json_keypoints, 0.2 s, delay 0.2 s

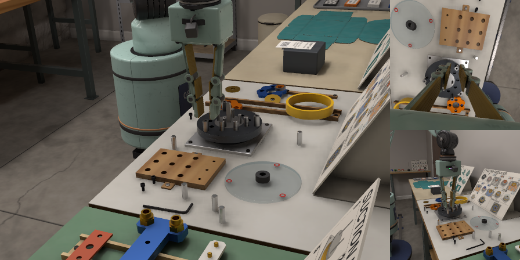R 466 -571 925, 0 0 -100, -100 0 0, 27. Base. Camera 934 -1604 1413, -39 81 -43, 91 41 -6
{"arm": {"points": [465.6, -570.9, 1044.5, 489.4, -571.4, 924.6, 442.8, -571.2, 924.4]}, "base": [0.0, 0.0, 0.000]}

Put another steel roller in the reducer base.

{"arm": {"points": [398.2, -603.8, 1022.5, 420.7, -609.0, 902.4, 375.3, -598.6, 902.5]}, "base": [0.0, -0.1, 0.000]}
